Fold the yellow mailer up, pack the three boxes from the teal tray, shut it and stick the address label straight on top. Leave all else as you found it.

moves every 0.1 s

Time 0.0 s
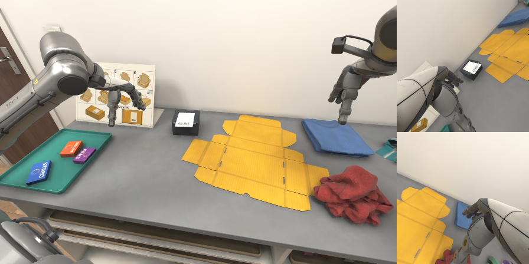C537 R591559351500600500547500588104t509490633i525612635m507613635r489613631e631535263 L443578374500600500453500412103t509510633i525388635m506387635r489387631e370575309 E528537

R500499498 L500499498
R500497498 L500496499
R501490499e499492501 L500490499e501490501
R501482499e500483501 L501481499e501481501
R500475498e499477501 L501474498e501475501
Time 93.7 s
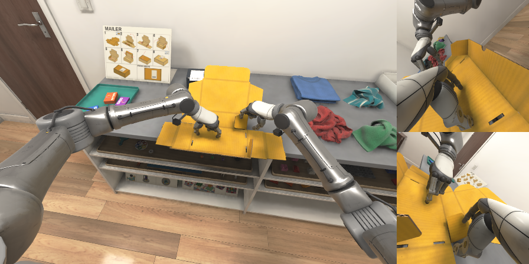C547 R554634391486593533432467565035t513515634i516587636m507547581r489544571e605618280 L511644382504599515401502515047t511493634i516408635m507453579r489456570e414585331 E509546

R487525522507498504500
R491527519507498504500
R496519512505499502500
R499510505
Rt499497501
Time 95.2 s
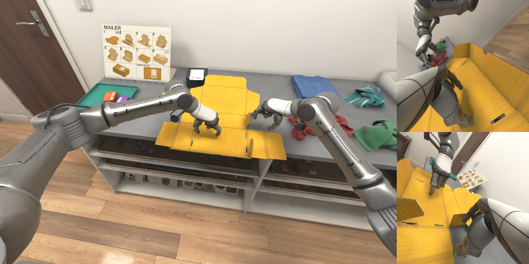C547 R568628384487597523429475566037t513514634i516587636m507547581r489544571e615611276 L510637379506599513401503516044t512491634i516408635m507453578r489456569e412583329 E509546

R498472466501489495500 L497446494t500500499i500499500
R485474470501487495500 L491454495499497498500
R474481482500485494500 L482466500499493498500t500499500i500502500r500500501
R461488494498484493500e487488527 L469483504498489497500t500497500i500504500
R452492500497483493500 L459494507497486495500t500491500i500509500m500500498r500500499e466496484
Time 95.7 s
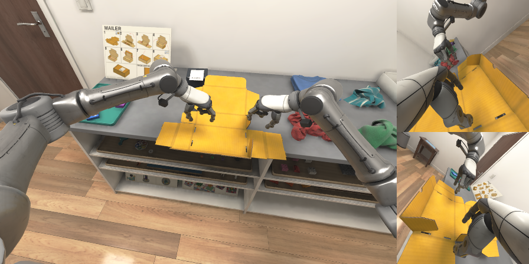C547 R558619374491597522414482548036t513514634i516587636m507547581r489544571e618605280 L503620380508599513400507507043t512490633i516409635m507453580r489456571e401575328 E509546

R448493502497482493500 L452501507497484495500t500498500i500502500m500501500r500501500
R449493502497483493500 L451502508498483495500t500495500i500506500r500500499
R456500501497485494500 L453505508498483495500t500489499i501512499m500500497r500500497
R465509502498488495500 L456507511497484496500t500500501i500501500m500500501r500500501
R479524502499492497500 L465511518497486497500t500503500i500496500
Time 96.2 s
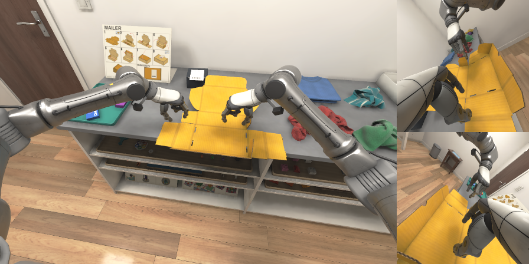C547 R534620376499599515402496521036t513515634i516587636m507547581r489544571e606599296 L477622386513599511405516474029t513482634i516418635m507453579r489457570e384575316 E509546

R490535503500496499500 L474514525498487497500r500500502
R498543503 L485519532498489498500t500502500i500497500
R501544503 L491522537498491499500
R502538502 L495523539499492500500
R501530500 L495524540499492500500
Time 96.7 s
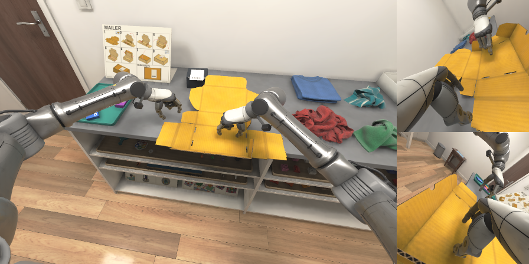C547 R532641378499599514402496519036t513515634i516587636m507547581r489544571e601606294 L470633404515598509411517457035t513485634i516414635m507453581r489457571e388580318 E509546

R501523499 L495524540499492500500
R501518499 L496522537499493499500
R501515500 L498513524500495500500
Rt500501500 L501507510
hold
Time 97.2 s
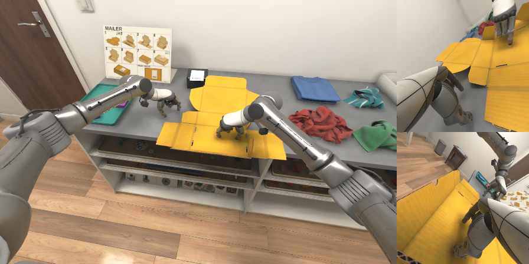C547 R533644379501599515402498520037t513514634i516587636m507547581r489544571e600607295 L469641417515598508416517449035t513485634i516413635m507453581r489457571e401584325 E509546

R502514499t500500501i501498499
Rt500508500i501490499m500500498r500500498
Rt501516499i502482498m500500496r500500497
Rt501517498i501485498r500500497 L501499501
Rt501512499i501493499m500500497r500500497 L502500503
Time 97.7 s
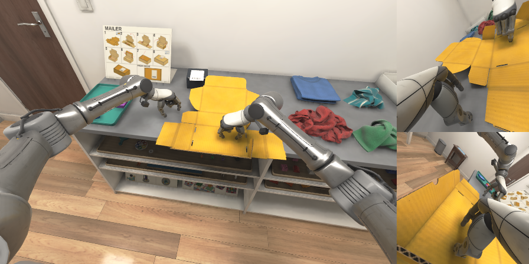C547 R533644379502599515402499520026t513517633i518572634m507547577r489544568e600607295 L469641418515598509416517449035t513485634i516413635m507453581r489457571e401584325 E509546

Rt500508500i499504501m500500497r500500497
Rt500504501i499509502m500500497r500500497
Rt500502501i499510502m500500497r500501497
Rt499501501i499510501m500501497
Rt500501501i500510501m500501500r500501500
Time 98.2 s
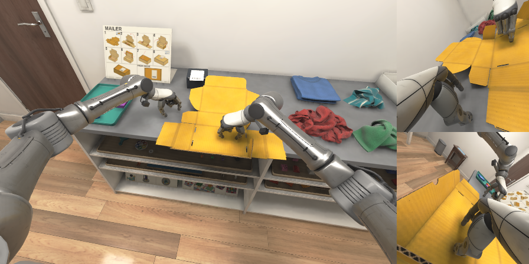C547 R533644379501599515402498520031t513516633i517578635m507548572r489545564e600607295 L469641418515598509416517449035t513485634i516413635m507453581r489457571e401584325 E509546

Rt500501501i500508501m500500502r500500502 L501500500e506513498
Rt500501501i500505501m500499504r500499503 Le512526494
Rr500499503 Le518532493
Rt500501500i500505500m500500503r500499503 Le521531493
Le524529494
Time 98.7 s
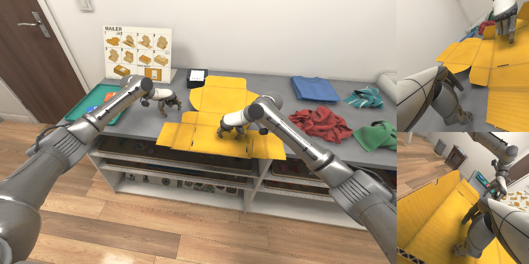C547 R533644379501599515402498520033t513515633i517581635m507547577r489543568e600607295 L469641418515598509416518450035t513485634i516413635m507453581r489457571e407596322 E509546

Le527527495
Rm500500501r500500501 Le531525496
Le533522497
Rm500500501 Le535518498
Rr500500501 Le533513499
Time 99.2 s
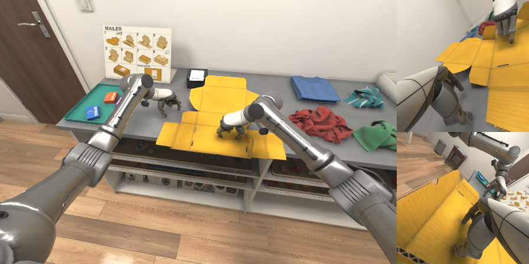C547 R533644379501599515402498520033t513515633i517582635m507547578r489543569e600607295 L469641418516598509416518449035t513485634i516413635m507453581r489457571e422609320 E509546

Rt500500501
hold
hold
hold
hold
L505500501494498504500
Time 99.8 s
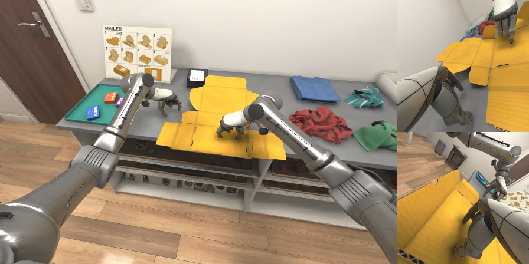C547 R533644379501599515402498520034t513515633i517583635m507547579r489543570e600607295 L469641418515598509415517449035t513485634i516413635m507453581r489457571e427611319 E509546

L510499502487496507500
L513498502484495509500
L513498502484495509500
L512498502485494510500
L512499502485494510500
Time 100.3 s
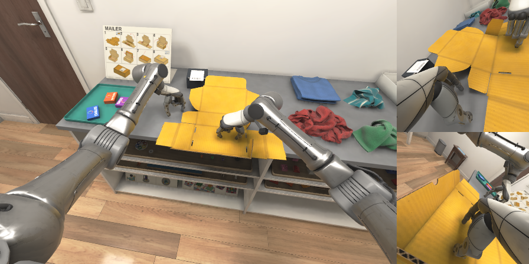C547 R533644379501599515402498520034t513515633i517583635m507547579r489543570e600607295 L474640418501599484420491441035t513485634i516413635m507453581r489457571e436598329 E509546

L512499502485495509500
L512499501485495509500
L511497496488496508500
L510495490493498505500
L505494487501502499500e492530491
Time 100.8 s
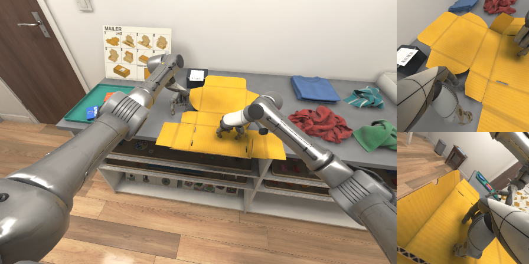C547 R532644379501599515402498520034t513515633i517583635m507547579r489543570e599607295 L479639416490592461427467440035t513485634i516413635m507453581r489457571e451580337 E509546

L498491487508504494500
L494490487511505491500
L496491487513506490500
L500493487514506490500
L502494488515506490500
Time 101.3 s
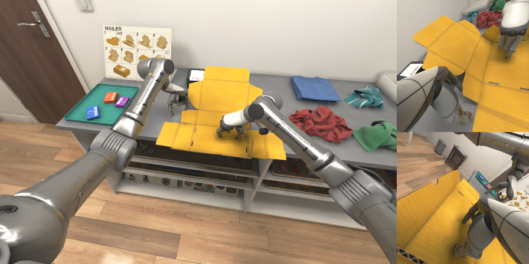C547 R533644379501599515402498520034t513515633i517583635m507547579r489543570e600607295 L479635411499598479419487442036t513485634i516413635m507453581r489457571e439604326 E509546

L506494488515507491500i500501501
L509495488515507491500
L514496488515506491500
L519497488515506492500i501501500
L526499489513504494500
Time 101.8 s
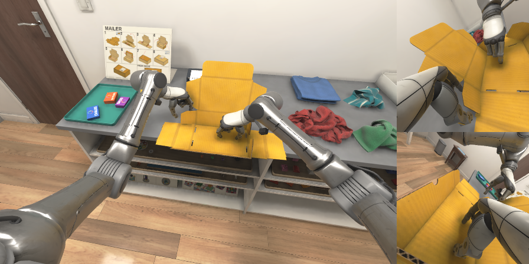C547 R533644379501599515402498520034t513515633i517583635m507547579r489543570e600607295 L484632406514599506414515451035t513485634i515414636m507453581r489457571e436618314 E509546

L532501492509502497500
L535507496506501500500i501497500
L537515499504501502500i502492500e512503497
L536526501502502503500i502487501m500499500e504500501
Rt502513500i500502501r500500499 L532536504501503503500i502483502e504499501
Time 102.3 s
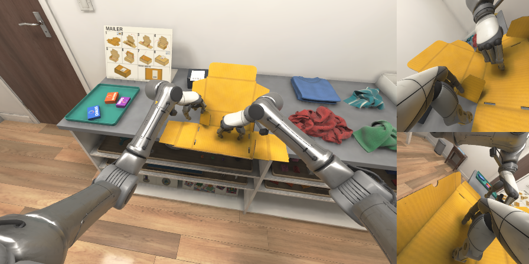C546 R533644379501599515402498520041t511507633i517581634m507547579r489543570e600607295 L501636405516597520413523456033t513485634i517417635m507453581r489457571e441622311 E509546

Rt502516500i500497500m500500497r500500497 L516523508502502502500i501490501
Rt501516500i500494500 L506511504
Rt501518500i500492500m500500497r500500497 L500503501i500498500
Rt502519499i501492499m500500497r500500497 Li499500499
Rt502519499m500500497r500501497 Li499501499
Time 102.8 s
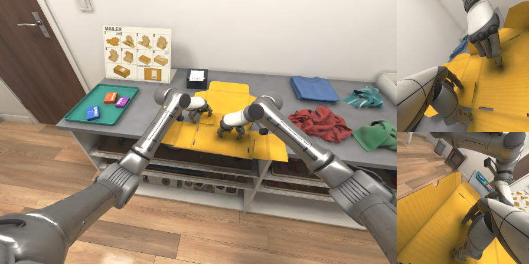C547 R533644379501599515402498520040t512509634i516581635m507547575r489543566e599607295 L504642406515597521412523458038t513485634i517408636m507453580r489457571e441622311 E509546

Rt502518499i501494499m500500497r500501497 Lt501488499i500511500m500500498r500500499
Rt501515500i500500501m500500497r500501497 L499501501t502473495i501525497m500500496r500500497
Rt501511500i500504501m500500497 L498502501t503466491i503534493r500500497
Rt501510500i500506501m500501498r500501499 L497502501t498512501i499493500m500500502r500500501
Rt501509500i500507501m500500501r500500501 Li498478503m500500502
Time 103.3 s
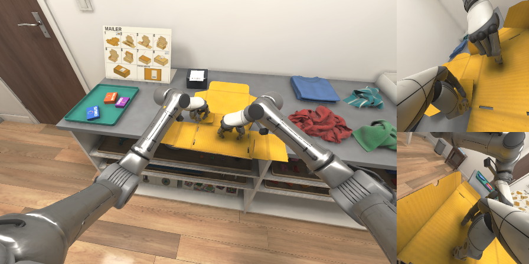C547 R533644379501599515402498520036t512510634i517576634m507548570r489545562e599607295 L504642407515597521412523458000t517460630i519435632m507453577r489457569e441622311 E509546

Rt501508500i500508501m500500503r500500503 Li497470504m500500502
Rm500499504r500499504 Li498483500m500500501
Rt501507500i499509501m500500504r500499504
Rm500500504r500499503 Li499497500
Rr500500502 Lt500503500i500501500
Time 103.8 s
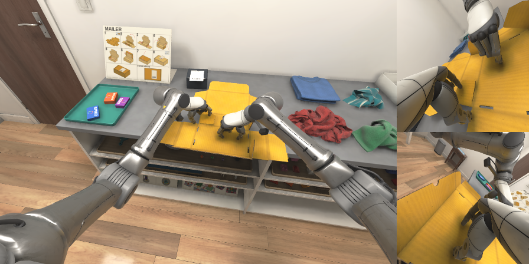C547 R533644379501599515402498520037t512509633i517577634m507547575r489544567e599607295 L503642407514597521412523458039t513483634i515403635m507453580r489457571e441622311 E509546

Rt501507501m500500502r500500502 Lt499504500i500504500
Ri500508501m500500502 L499501500i500506500
L493491497499499499500i500506500
Rt501507501r500500501 L485480493498499498500i501506501
L477476493497500498500t500500501i501505500
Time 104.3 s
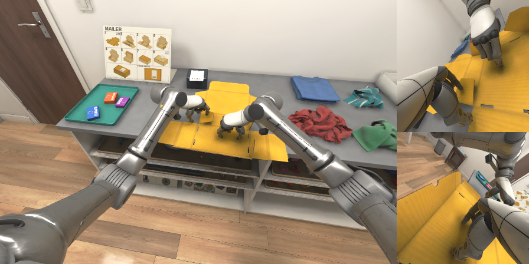C547 R533644379501599515402498520039t512509633i517580635m507547578r489544569e599607295 L502639405515597521413523457039t512487634i515410635m507453580r489457571e438622310 E509546

Rt501508501i500505501 L471480496496500498500t500498500i501503500
Rt501511500i500501501m500500499r500500499 L466487502493499499500
Rt501515499i500498500m500500497r500500497 L464494505490499500500
Rt502516499i501497500 L468495495493496500500
Rt501515500i500498500m500500497r500500497 L474493478498492499500
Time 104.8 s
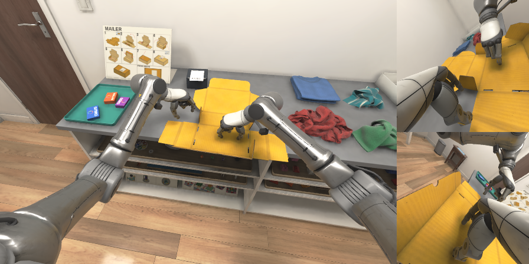C547 R533644379501599515402498520039t512508633i517580635m507547576r489544567e600607295 L484631403517598510414520452035t513485634i516414635m507453580r489457571e429619312 E509546

Rt501514500i500499500m500500497r500500497 L479491463502489498500e487530464
Rt501513500i500501500m500500497 L483490454505487497500e492535454
Rt501512500m500500497r500501498 L488492449506486496500e497536449
Rt501511500 L493494448505485497500e503533449
Rt501512500m500501500r500501500 L498498448502484498500e511529451
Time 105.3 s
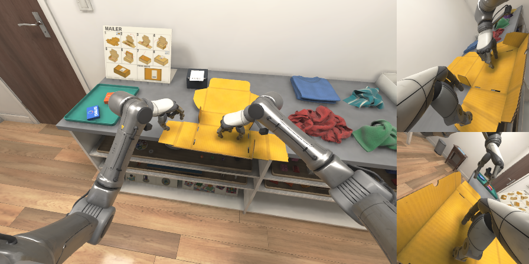C547 R533644379501599515402498520039t512509633i517581635m507547572r489544564e600607295 L476626383518596522427528437035t513485634i516414635m507453580r489457571e425636289 E509546

Rt501512500m500500501 L502499447500482498500e511524452
L504500447499481498500e504518454
L505502447499482499500e495513458
L503507453499484499500e497511459
L500513462499487499500e498510459
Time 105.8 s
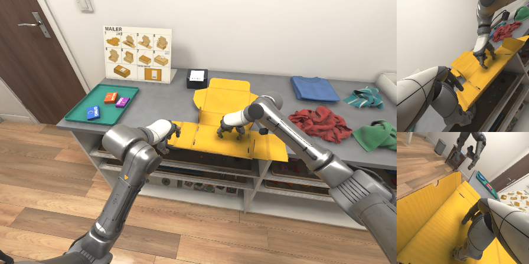C546 R533644379501599515402498520039t512509633i517581635m507547572r489545564e599607295 L476627354513595528454531417035t513485634i516414635m507453580r489457571e426646265 E509546

L496523474499492499500e495507459
L492533485499496500500e490504459
L489539493e488502462
Rt501512500 L488541497500500500500
Rt501512500 L491530499
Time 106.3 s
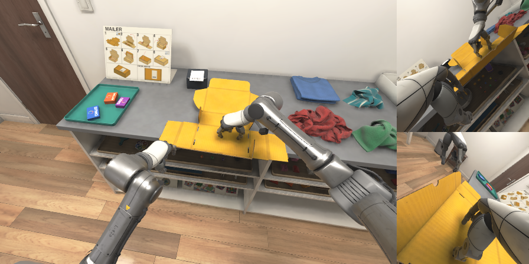C546 R533644379501599515402498520039t512509633i517581635m507547572r489545564e599607296 L472643346511595528461531413035t513485634i516414635m507453580r489457571e422648245 E509546

Rt501512500
Rt501512500
L500500501
hold
L502496511500503500500
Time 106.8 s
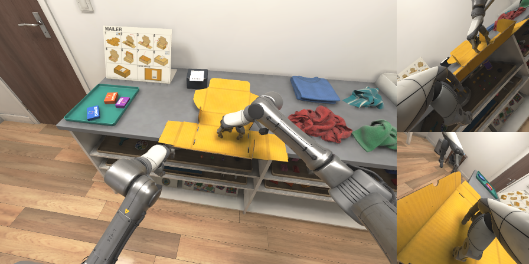C546 R533644379501599515402498520039t512509633i517581635m507547572r489545564e599607296 L471647346511595529461531413035t513485634i516414635m507453580r489457571e421648242 E509546

L504489524500505500500
L506483529501505499500
L507479528502504499500
L513477524501504500500
L520478520499504500500i500499500
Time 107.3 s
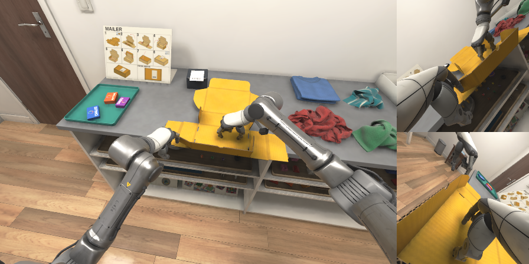C546 R533644379501599515402498520039t512509633i517581634m507547572r489545564e600607295 L476637360514595529454532417035t513485634i516415635m507453580r489457571e419645261 E509546

L527481514496503501500i500498500
L532484508493503503500
L535489501491500505500
L536495494490497505500i500498500e528493531
L533501487491496504500i500498500e517493523
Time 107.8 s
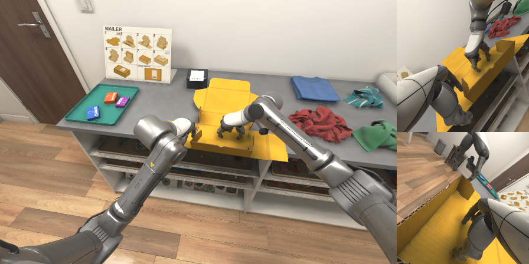C547 R533644379501599515402498520039t512509633i517581635m507547572r489545564e599607295 L493631360508598515453518414035t513485634i516413635m507453580r489457571e431642280 E509546

L528508481491496504500e508494516
L520514477492497504500e499496507
L513518475493498503500e498501497
L506515482i501500500
L502507492498500500500
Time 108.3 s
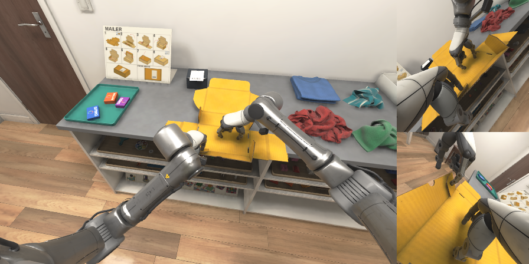C546 R533644379501599515402498520039t512509633i517581635m507547572r489545564e599607295 L500638349503600506456506410037t513485634i516411635m507453580r489457571e432641282 E509546

Li501502500
L500500501i501503501
L496493510501501499500
L490485520504502498500i501503500
L482483526507503497500
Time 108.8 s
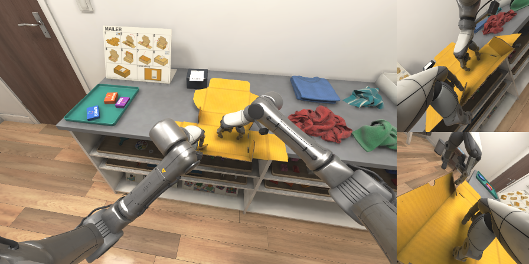C546 R533644379501599515402498520039t512509633i517581635m507547572r489545564e599607295 L498633354505599509454510412035t513485634i517414636m507453580r489457571e430640284 E509546

L475487525509504496500
L468495519510504495500i499500500
R499512500 L465501513510504495500i499499500
R499500499 L470499508508507497500
R499484498 L479492504504511499500t500501500i500499500
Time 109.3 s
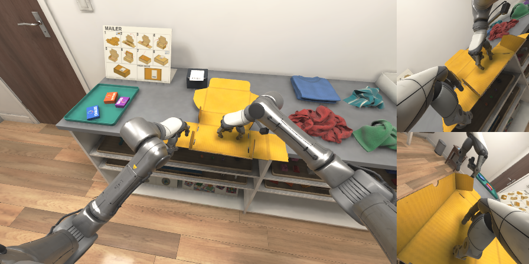C547 R533644379501599515402498520036t512512634i517581635m507547572r489545564e600607295 L484631362512597522448526418035t513485634i516413635m507453580r489457571e414638279 E509546

R498468497t501503501i500505501m500500506r500499506 L487485502500515501500
R499457495m500500507r500498507 L491479499499517503500i500499500
R501462495t499496500m500500506r500499506 L495481498499516503500
R501479497m500500503 L498490498499510502500
Ri500501500
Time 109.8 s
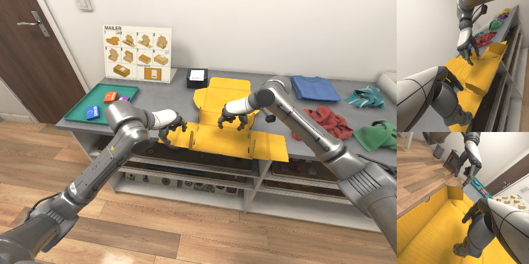C547 R532628377499599515402496519036t513515634i517586636m507547580r489544571e603602296 L480624362514597518428523434037t513486634i516412635m507453580r489457571e402629286 E509546

L501500500
hold
R500499499
R500497499 L500498499500501500500
R501488499 L500495499500505501500
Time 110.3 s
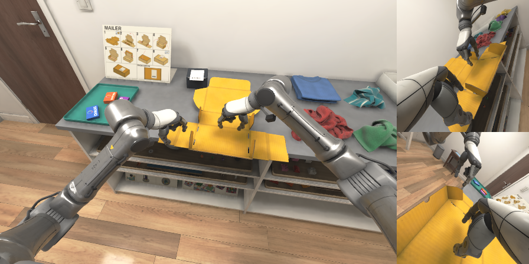C547 R532628377499599514402496519036t513515634i516587636m507547580r489544571e603601296 L480623362514597518428522435037t513486634i516412635m507453580r489457571e401628287 E509546

R503480499499500501500t500499500i500501500 L501493500499510503500t500501500
R510478502497500503500 L504495500499515504500
R518483507495501504500t500498500i500502500 L506497500499518505500i500499500
R527491513493502505500t500497500i500502500 L508499500500519505500
R533498517492502505500i500502500 L509500500500519505500t500501500i500499500
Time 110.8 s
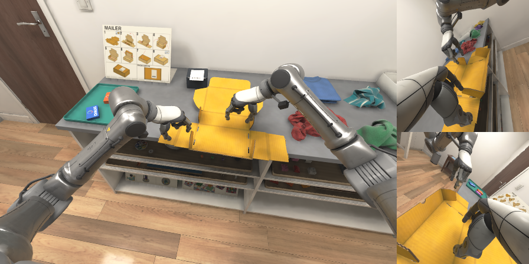C547 R539620380494599508403492521039t512513634i516589636m507547580r489544571e605596299 L482622362511598514412516455038t513486634i516412635m507453580r489457571e397620295 E509546

R537502518491502506500t500497500i500503500 L509500500500519505500
R537502518491502506500 L509500501500519505500t500501500i500499500
R537502518491503506500t500496500i500504500 L508500501499518505500e507485521
R535503518491503505500t500498500i500502500 L508501500499518505500
R528510514493502504500t500497500i500503500 L508507499500516504500
